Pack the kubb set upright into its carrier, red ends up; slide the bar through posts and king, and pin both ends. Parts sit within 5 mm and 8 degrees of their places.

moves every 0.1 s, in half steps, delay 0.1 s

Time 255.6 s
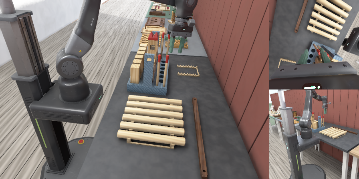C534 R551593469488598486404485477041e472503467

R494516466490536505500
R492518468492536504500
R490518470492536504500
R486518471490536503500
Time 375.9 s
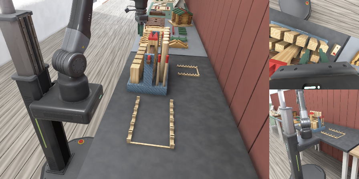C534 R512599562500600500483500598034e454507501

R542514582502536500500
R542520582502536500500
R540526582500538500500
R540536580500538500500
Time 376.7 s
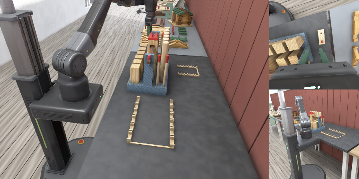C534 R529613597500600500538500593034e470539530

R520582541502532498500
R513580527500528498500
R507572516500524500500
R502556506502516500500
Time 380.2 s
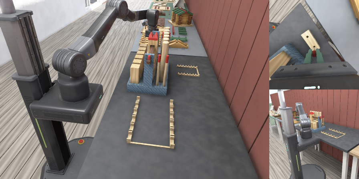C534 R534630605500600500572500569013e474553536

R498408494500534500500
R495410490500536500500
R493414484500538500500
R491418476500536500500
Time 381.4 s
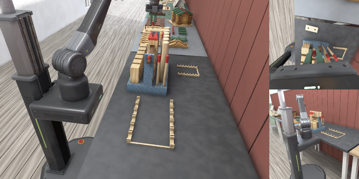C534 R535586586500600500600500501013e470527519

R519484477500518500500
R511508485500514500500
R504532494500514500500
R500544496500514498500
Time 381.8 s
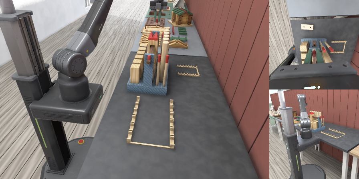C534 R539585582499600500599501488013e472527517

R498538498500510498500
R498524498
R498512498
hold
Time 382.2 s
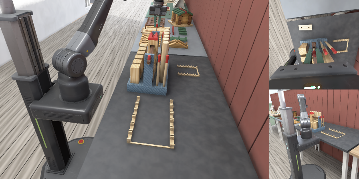C534 R539592581500600500598500482013e472527517

hold
hold
R496504498
R496510498
R496512498
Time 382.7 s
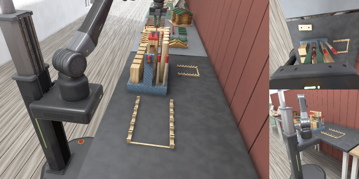C534 R539594581500600500598500482013e472527517

R498514498
R498522498
R498530498
R498528498
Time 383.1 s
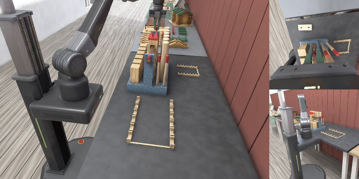C534 R539599581500600500598500482013e472528518

R498522498
R498512498
hold
hold
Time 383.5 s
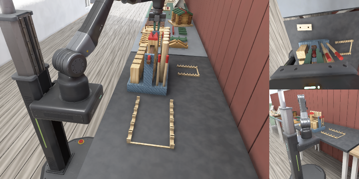C534 R539602582500600500598500482013e472528518

hold
R498498498500502502513
hold
R498498498500500500500
hold
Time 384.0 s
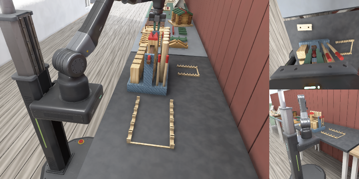C534 R539602582499600500598501481013e472528518

hold
hold
R498492498
R498482498
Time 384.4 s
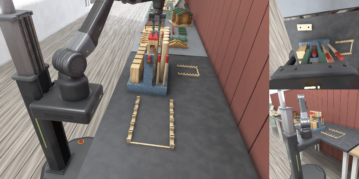C534 R538602581499600500598501482026e472528518

R500464498
R500444498
R498422498
R498404498
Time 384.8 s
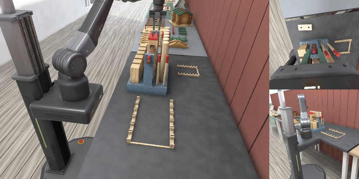C534 R539593582499600500598501482026e472527517

R498402498500500500540
R498414498500500500540
R498436498500500500540
R498458498498500500540
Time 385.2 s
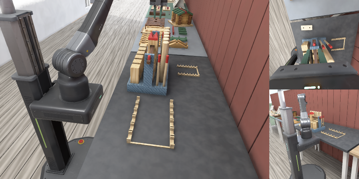C534 R539574582500600500598500482026e472528518

R498476498498500500540
R498490498500500500532
hold
hold
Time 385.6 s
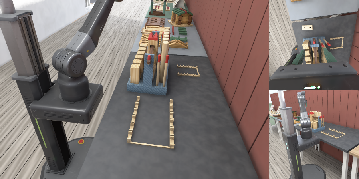C534 R539570582500600500598500481066e473529519

hold
hold
hold
hold
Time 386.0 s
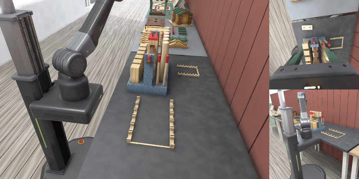C534 R539570582500600500598500481080e473529519

hold
hold
hold
hold
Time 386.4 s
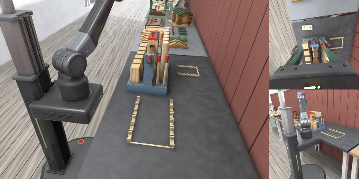C534 R539570582500600500598500481080e473529519

hold
hold
hold
hold
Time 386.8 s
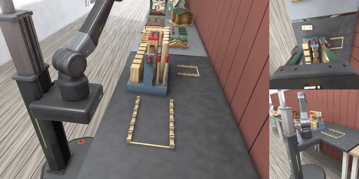C534 R539570582500600500598500481080e473529519

done
